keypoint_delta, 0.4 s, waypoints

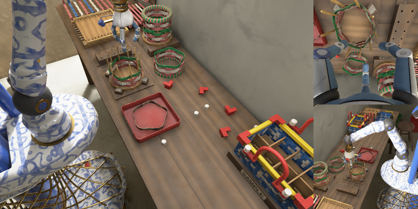R -147 572 834, 0 100 0, 2 0 100, 79, tips 0 -55 147, 38 22 147, -38 22 147. Base. Camera 757, -1 77 63, 100 1 0

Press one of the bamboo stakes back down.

R498501515502501534500500467t500518500i483491500m517491500 B500500500
